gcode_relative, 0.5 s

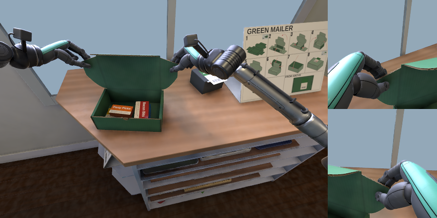R 599 -32 181, 28 60 -75, 95 -8 29, 0, tips 15 37 124, 24 53 125, 6 50 125, -10 41 57, -22 41 52. L 612 275 188, 21 -64 -74, -95 2 -30, 0, tips 15 -40 124, 24 -55 125, 6 -52 125, -10 -42 56, -22 -42 51. Base. Head 0 42. Camera 119 0 473, 69 0 -73, 0 -100 0

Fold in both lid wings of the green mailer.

T1 G91 G1 X-16.2 Y3.9 Z-0.3 A-0.6 B5.2 C-14.7 S0.1
T1 M100 (ring) -0.9 1.4 -1.1
T1 M100 (little) -0.6 1.7 -1.6
T2 G91 G1 X-16.6 Y-1.4 Z-1.2 A1.0 B4.6 C16.3 S0.0
